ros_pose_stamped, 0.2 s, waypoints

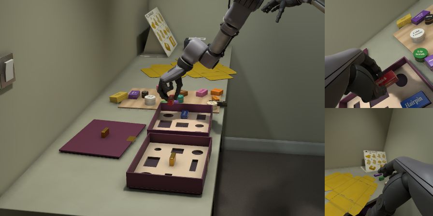R 432 -227 334, 38 42 -82, 92 -14 36, 96, tips 15 -12 123, 26 105 124, 5 106 125, -16 106 122, -40 102 103. L 195 591 105, -3 -3 -100, -69 -72 4, 17, tips 15 -32 124, 22 -63 125, 5 -64 124, -12 -43 56, -28 -40 51. Base. Camera -1206 1639 676, 77 -55 -33, -58 -81 0
right_pose: {position: {x: 0.4317, y: -0.2270, z: 0.3336}, orientation: {x: -0.693, y: -0.657, z: -0.296, w: 0.023}}
right_gripper: {position: 0.0960}
right_thumb: {thumb_x: 0.0150, thumb_y: -0.0120, thumb_z: 0.1231}
right_index: {index_x: 0.0259, index_y: 0.1054, index_z: 0.1244}
right_middle: {middle_x: 0.0050, middle_y: 0.1063, middle_z: 0.1253}
right_ring: {ring_x: -0.0161, ring_y: 0.1062, ring_z: 0.1217}
right_little: {little_x: -0.0397, little_y: 0.1020, little_z: 0.1032}
left_pose: {position: {x: 0.1949, y: 0.5910, z: 0.1050}, orientation: {x: 0.927, y: -0.374, z: -0.009, w: 0.020}}
left_gripper: {position: 0.0168}
left_thumb: {thumb_x: 0.0151, thumb_y: -0.0316, thumb_z: 0.1236}
left_index: {index_x: 0.0219, index_y: -0.0633, index_z: 0.1250}
left_middle: {middle_x: 0.0050, middle_y: -0.0635, middle_z: 0.1245}
left_ring: {ring_x: -0.0117, ring_y: -0.0426, ring_z: 0.0559}
left_little: {little_x: -0.0277, little_y: -0.0400, little_z: 0.0506}
base: {forward: 0.0000, left: 0.0000, turn_left: 0.000}

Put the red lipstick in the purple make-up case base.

right_pose: {position: {x: 0.4313, y: -0.2270, z: 0.3335}, orientation: {x: -0.693, y: -0.657, z: -0.296, w: 0.024}}
left_pose: {position: {x: 0.1945, y: 0.5907, z: 0.1050}, orientation: {x: 0.927, y: -0.374, z: -0.009, w: 0.020}}
left_gripper: {position: 0.0023}
left_thumb: {thumb_x: 0.0161, thumb_y: -0.0411, thumb_z: 0.1206}
left_index: {index_x: 0.0210, index_y: -0.0572, index_z: 0.1234}
left_middle: {middle_x: 0.0050, middle_y: -0.0591, middle_z: 0.1228}
left_ring: {ring_x: -0.0116, ring_y: -0.0426, ring_z: 0.0558}
left_little: {little_x: -0.0273, little_y: -0.0393, little_z: 0.0510}
base: {forward: -0.0138, left: 0.0019, turn_left: 0.000}
